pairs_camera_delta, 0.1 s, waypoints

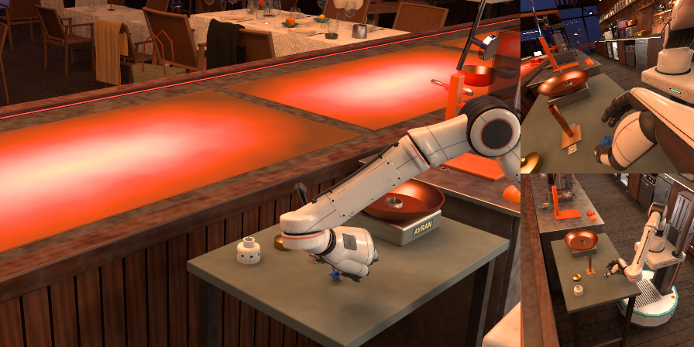R 185 199 1709, -12 41 90, 99 -1 13, 53, tips 21 30 176, 34 103 178, 9 104 178, -14 57 94, -31 56 84. Base. Camera 1673, 3 -93 -36

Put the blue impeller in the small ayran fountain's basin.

position x=+0 y=-7 z=-2 rotation rx=+0.3 ry=+0.2 rz=+0.0 grip=+1 thumb thumb_x=+0 thumb_y=+1 thumb_z=+0 index index_x=+0 index_y=+1 index_z=+0 middle middle_x=+0 middle_y=+0 middle_z=+0 ring ring_x=+0 ring_y=+0 ring_z=-1 little little_x=+0 little_y=+0 little_z=+0 | base forward=+0 left=+0 turn_left=+0.0
